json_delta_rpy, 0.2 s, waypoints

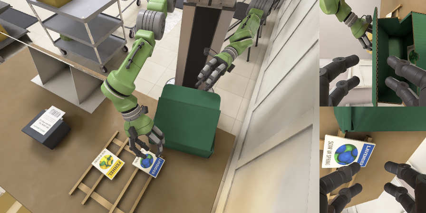R 726 -102 886, 37 46 -81, -19 89 42, 35, tips 19 -25 147, 18 25 147, -18 25 146, -18 -25 147. L 456 29 975, 85 -48 -20, -22 2 -98, 41, tips 19 28 147, 18 -28 147, -18 -28 147, -18 28 147. Base. Camera 902 -31 1460, -53 -13 -84, -24 97 0

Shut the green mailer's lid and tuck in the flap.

{"right": {"position": {"x": 0.4, "y": 0.2, "z": -0.2}, "rotation": {"roll": -0.4, "pitch": 0.1, "yaw": 0.4}, "thumb": {"thumb_x": 0.0, "thumb_y": 0.1, "thumb_z": 0.1}, "index": {"index_x": 0.0, "index_y": -0.1, "index_z": 0.1}, "middle": {"middle_x": 0.0, "middle_y": -0.1, "middle_z": 0.5}, "ring": {"ring_x": 0.0, "ring_y": -0.4, "ring_z": 0.3}}, "left": {"position": {"x": 3.8, "y": -3.4, "z": 25.7}, "rotation": {"roll": 5.1, "pitch": 13.2, "yaw": 5.6}, "grip": 0.34, "thumb": {"thumb_x": 0.0, "thumb_y": 0.3, "thumb_z": 0.0}, "index": {"index_x": 0.0, "index_y": -1.0, "index_z": 0.0}, "middle": {"middle_x": 0.0, "middle_y": -0.5, "middle_z": 0.0}, "ring": {"ring_x": 0.0, "ring_y": 1.2, "ring_z": 0.0}}, "base": {"forward": 0.4, "left": -0.3, "turn_left": 0.0}}
